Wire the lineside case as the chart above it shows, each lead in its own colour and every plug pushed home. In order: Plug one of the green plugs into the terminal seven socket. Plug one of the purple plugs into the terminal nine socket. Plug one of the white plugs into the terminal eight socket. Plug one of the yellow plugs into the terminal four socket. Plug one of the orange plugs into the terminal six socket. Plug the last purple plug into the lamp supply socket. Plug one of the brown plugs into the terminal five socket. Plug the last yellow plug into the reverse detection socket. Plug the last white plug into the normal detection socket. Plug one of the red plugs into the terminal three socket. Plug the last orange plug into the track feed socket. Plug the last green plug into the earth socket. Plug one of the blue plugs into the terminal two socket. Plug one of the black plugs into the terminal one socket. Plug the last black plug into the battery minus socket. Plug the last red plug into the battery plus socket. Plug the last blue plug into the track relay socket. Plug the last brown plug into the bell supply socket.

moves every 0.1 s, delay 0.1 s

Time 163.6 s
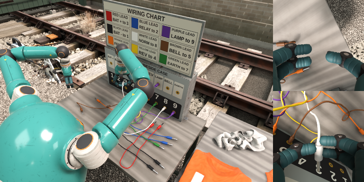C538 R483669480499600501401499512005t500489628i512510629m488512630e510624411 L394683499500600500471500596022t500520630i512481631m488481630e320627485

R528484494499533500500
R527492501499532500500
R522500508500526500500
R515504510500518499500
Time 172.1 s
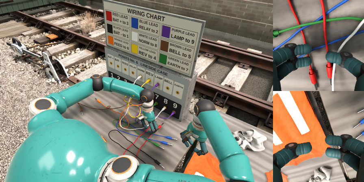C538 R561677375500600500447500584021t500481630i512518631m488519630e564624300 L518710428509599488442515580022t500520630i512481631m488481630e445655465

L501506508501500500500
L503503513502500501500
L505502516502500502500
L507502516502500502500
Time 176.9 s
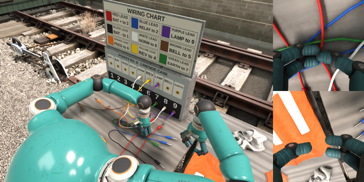C538 R561677375500600500447500584021t500481630i512518631m488519630e564624300 L510714425500600499445501583000t500506629i512493629m488495631e445655464

L484489480500514500500
L483486478499517500500
L483485479500517500500
L484483481500518500500
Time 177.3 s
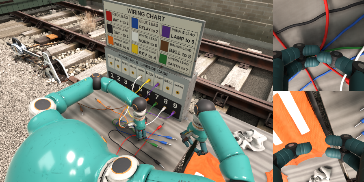C538 R561677375500600500447500584021t500481630i512518631m488519630e564624300 L503710417501600499463501593000t500506629i512494629m488495631e445652465

L485481483500520501500
L485478486499521501500
L485476489499522500500
L486475495500523500500
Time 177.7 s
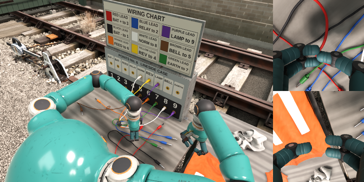C538 R561677375500600500447500585021t500481630i512518631m488519630e564624300 L496701409500600499492501600000t500506629i512494629m488495631e445648465

L489474499500524501500
L493475506500524501500
L497477512500524500500
L501481516499524500500
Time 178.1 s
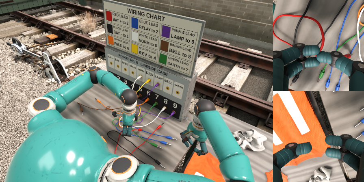C538 R561677375500600500447500585021t500481630i512518631m488519630e564624300 L491688410500600499532501595000t500506629i512494629m488495631e442641467

L504486518499522501500
L506492517500517501500e493488503
L508496514500512500500e493483502
L505498508500507500500
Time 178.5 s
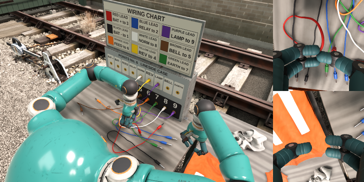C538 R561677375500600500447500585021t500481630i512518631m488519630e564624300 L493683417499600499557502582000t500506629i512494629m488496631e440638468

hold
hold
hold
hold
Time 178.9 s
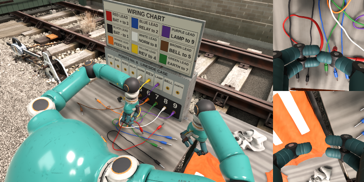C538 R561677375500600500447500585021t500481630i512518631m488519630e564624300 L494683419499600499562502578000t500506629i512494629m488496631e439636468

hold
hold
hold
hold
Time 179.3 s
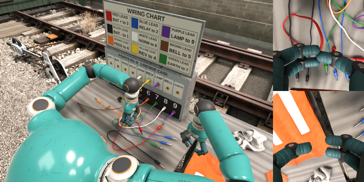C538 R561677375500600500447500584021t500481630i512518631m488519630e564624300 L494683419499600499562502579000t500506629i512494629m488496631e439636468

hold
hold
L501494498500504500500
L502488495500509499500
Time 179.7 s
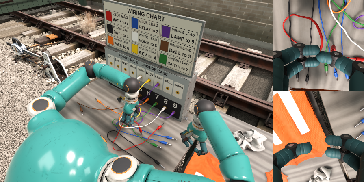C538 R561677375500600500447500584021t500481630i512518631m488519630e564624300 L494682418499600499564502577000t500506629i512494629m488496631e439635468

L503486491500515499500
L503488488500519500500
L503493484500522500500
L502499483500523500500e511493491
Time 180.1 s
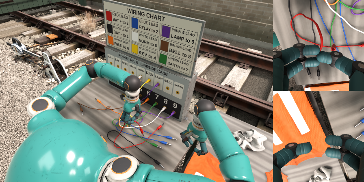C538 R561677375500600500447500585021t500481630i512518631m488519630e564624300 L495677414499600499580501560000t500506629i512494629m488496631e442633466

L501503486500519500500e506488493
L499506492500512500500
L499511496500506500500
L499514500500503500500
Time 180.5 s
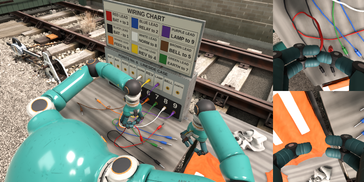C538 R561677375500600500447500585021t500481630i512518631m488519630e564624300 L495679409499600500592501539000t500506629i512494629m488496631e445630463

L496511504
L491508508500499500500
L486510513
L483514516500498500500
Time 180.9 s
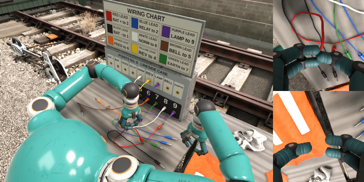C538 R561677375500600500447500584021t500481630i512518631m488519630e564624300 L492685412499600500592501538000t500506629i512494629m488496631e441634466

L483516517500497500500
L485518517500497500500
L486520516500497500500
L487521515500497500500
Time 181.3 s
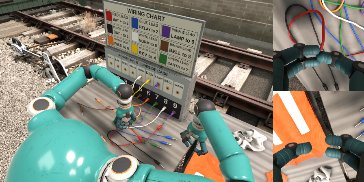C538 R561677375500600500447500584021t500481630i512518631m488519630e564624300 L486691419499600500591501542000t500506629i512494629m488496631e434638471

L489523514500496500500
L490524512500495500500
L491525511500495501500
L492524510500495501500
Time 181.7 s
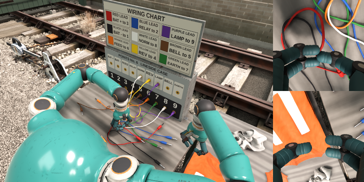C538 R561677375500600500447500585021t500481630i512518631m488519630e564624300 L481702425499600500588501548000t500506629i512494629m488496631e426644475

L494520508500495500500
L496515505
L498508502500498500500t500494494i500503497m500506495
Lt500505498i500495500m500495498
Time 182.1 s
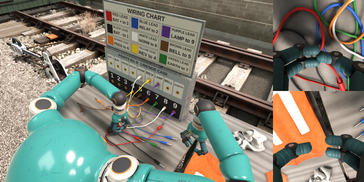C538 R561677375500600500447500585021t500481630i512518631m488519630e564624300 L478710428499600499585501553000t500506629i512494629m488496631e422650476

Lt500513501i500488502m500487500
Lt500515502i500487503m500485501
Li500491502m500488502
Lt500504500m500495500
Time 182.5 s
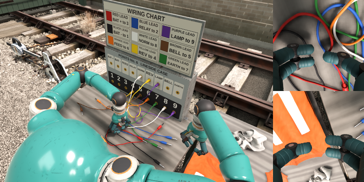C538 R561677375500600500447500585021t500481630i512518631m488519630e564624300 L478710428499600500585501553017t500518630i512483630m488484630e422650476

Li500499500m500499500
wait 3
L500499500
L500497500
L500491500
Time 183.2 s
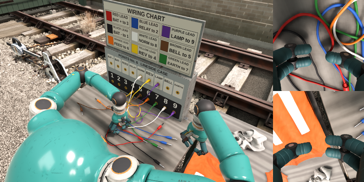C538 R561677375500600500447500584021t500481630i512518631m488519630e564624300 L478710427499600499585501553021t500520629i512481631m488482630e422650476

L501485500
L505484497500498500500
L511485493500495500500
L518485489500492500500
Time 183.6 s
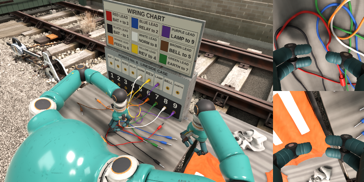C538 R561677375500600500447500585021t500481630i512518631m488519630e564624300 L480704427499600500583501555021t500520629i512481631m488482630e423646476

L523485485500489500500e526488489
L525489484500488500500
L525496484501488500500
L525504484500487500500
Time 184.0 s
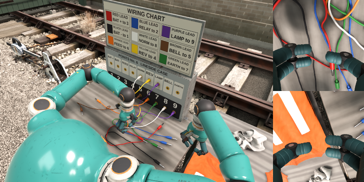C538 R561677375500600500447500585021t500481630i512518631m488519630e564624300 L491698419499600500571501570021t500520629i512481631m488482630e437642470

L525510484500487499500
L521512487500490499500
L515510490500493500500
L508506495
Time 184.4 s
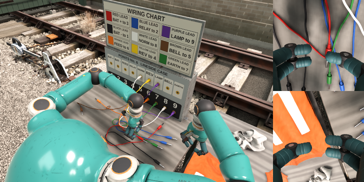C538 R561677375500600500447500584021t500481630i512518631m488519630e564624300 L500702414499600499560501580021t500520629i512481631m488482630e444644465

L502502499
L499501500500500499500
hold
hold
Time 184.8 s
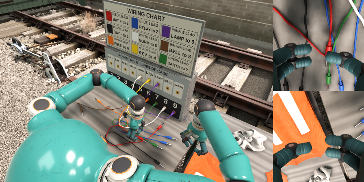C538 R561677375500600500447500584021t500481630i512518631m488519630e564624300 L501703413500600499559501581021t500520629i512481631m488482630e446645464

L506502503500502500500t500499500
L512504506500505500500t500496499i500503499m500503499
L515505507500506500500t500498500i500502500m500502500
L514505506500506500500t500495498i500504498m500504498
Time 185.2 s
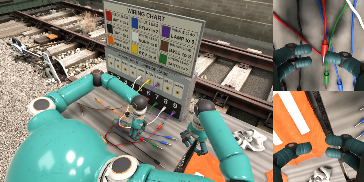C538 R561677375500600500447500585021t500481630i512518631m488519630e564624300 L504705415499600499562501578018t500518629i512482630m488483630e447646463

L508503504t500501500i500500501m500500501
Lt500501501i500500501m500500501
Li500499501
L500500500
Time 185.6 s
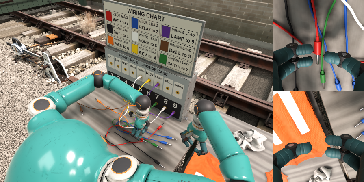C538 R561677375500600500447500585021t500481630i512518631m488519630e564624300 L507706416499600499566501575017t500517629i512483631m488484631e449647462

L499501500t500503500i500497500m500497500
L493506498499500501500
L487511497498500502500t500503500i500497500m500496500
L490513498497500502500t500504500i500496500m500496500
L496512498497500502500
